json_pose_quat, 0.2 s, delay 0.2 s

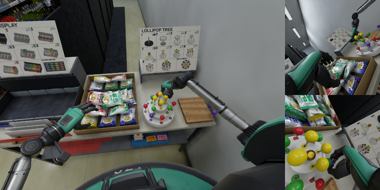R 504 -271 98, -6 -18 -98, 91 40 -13, 19, tips 15 30 124, 24 64 125, 6 63 125, -10 43 56, -22 42 51. L 388 161 187, 43 -36 -82, -62 54 -57, 64, tips 15 -7 124, 21 -86 125, 4 -86 125, -12 -87 121, -27 -89 109. Base. Camera 77 -16 676, 62 -13 -77, -21 -98 0
{"right": {"position": [0.504, -0.271, 0.098], "rotation": [0.025, 0.540, 0.836, -0.094], "gripper": 0.019, "thumb": [0.015, 0.030, 0.124], "index": [0.024, 0.064, 0.125], "middle": [0.006, 0.063, 0.125], "ring": [-0.010, 0.043, 0.056], "little": [-0.022, 0.042, 0.051]}, "left": {"position": [0.388, 0.161, 0.187], "rotation": [0.128, -0.398, 0.868, -0.267], "gripper": 0.064, "thumb": [0.015, -0.007, 0.124], "index": [0.021, -0.086, 0.125], "middle": [0.004, -0.086, 0.125], "ring": [-0.012, -0.087, 0.121], "little": [-0.027, -0.089, 0.109]}, "base": [0.000, 0.000, 0.000]}

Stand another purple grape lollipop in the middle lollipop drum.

{"right": {"position": [0.504, -0.271, 0.092], "rotation": [0.026, 0.540, 0.836, -0.093], "gripper": 0.020, "thumb": [0.015, 0.029, 0.124], "index": [0.024, 0.065, 0.125], "middle": [0.006, 0.064, 0.125], "ring": [-0.011, 0.043, 0.056]}, "left": {"position": [0.387, 0.161, 0.187], "gripper": 0.063, "thumb": [0.016, -0.008, 0.124], "index": [0.021, -0.087, 0.125], "middle": [0.003, -0.086, 0.125]}}
